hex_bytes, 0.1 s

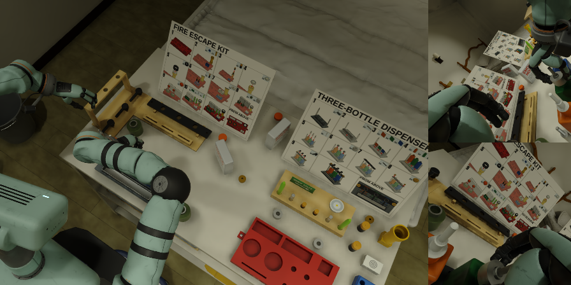R -268 1031 492, 0 100 0, 77 0 63, 29, tips 13 17 105, 19 58 105, 6 59 105. L -396 927 600, 21 98 3, -97 21 -12, 27, tips 12 -20 104, 20 -58 105, 5 -59 105. Base. Camera 1192, 0 89 45, 100 0 0

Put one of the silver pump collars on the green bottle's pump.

8017FC80280A80762783F8007EC80080082280080081D800800800800800800800AAE800800800800800800800800800800800800
